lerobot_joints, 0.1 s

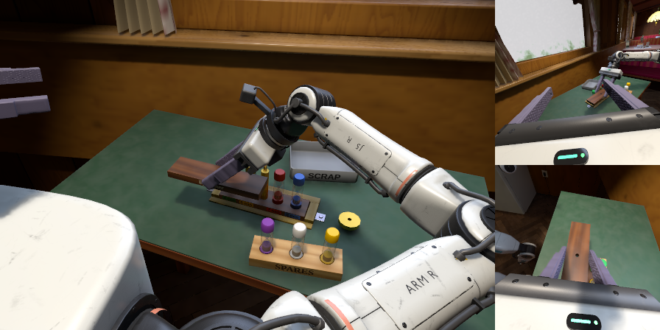R joints 83 53 -78 100 -66 62 -40, 501 -103 114, 11 68 -72, 99 -16 0, 56. L joints 22 38 23 139 -92 75 0, 423 177 312, 65 -75 -13, -75 -66 2, 128. Torso joints 260. Base. Camera -40 -273 563, 78 15 -60, 19 -98 0
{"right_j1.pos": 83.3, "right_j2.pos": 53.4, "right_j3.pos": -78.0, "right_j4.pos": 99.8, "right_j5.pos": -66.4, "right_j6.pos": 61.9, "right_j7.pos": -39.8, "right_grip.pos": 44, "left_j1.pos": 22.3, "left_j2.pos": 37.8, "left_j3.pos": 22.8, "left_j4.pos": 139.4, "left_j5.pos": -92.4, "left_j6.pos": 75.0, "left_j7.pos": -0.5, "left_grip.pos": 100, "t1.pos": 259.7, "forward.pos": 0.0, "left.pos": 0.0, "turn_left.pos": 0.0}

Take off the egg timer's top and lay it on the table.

{"right_j1.pos": 80.6, "right_j2.pos": 51.9, "right_j3.pos": -80.5, "right_j4.pos": 105.3, "right_j5.pos": -72.2, "right_j6.pos": 55.3, "right_j7.pos": -34.0, "right_grip.pos": 36, "left_j1.pos": 22.3, "left_j2.pos": 37.8, "left_j3.pos": 22.7, "left_j4.pos": 139.4, "left_j5.pos": -92.4, "left_j6.pos": 75.0, "left_j7.pos": -0.5, "left_grip.pos": 100, "t1.pos": 259.7, "forward.pos": -0.1, "left.pos": 0.0, "turn_left.pos": 0.0}
